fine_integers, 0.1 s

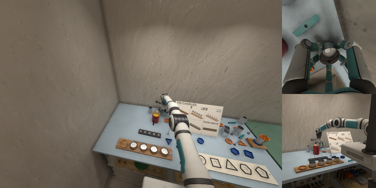R 851 88 882, 21 -9 -97, 19 -97 13, 52, tips 0 -34 146, 33 -11 146, 20 28 146, -20 27 146, -34 -11 146. Base. Camera 31 205 1709, 79 16 -59, 19 -98 0
85110,8816,88216,29983,3043,3077,5213,0,-3424,14589,3259,-1081,14593,2004,2814,14613,-1971,2698,14583,-3353,-1058,14638,0,0,0

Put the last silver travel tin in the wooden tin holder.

84965,9150,92200,29847,3125,3858,3748,0,-2498,14220,1881,-594,14020,1108,1522,14028,-1126,1517,13992,-1844,-587,14033,-1,-8,0
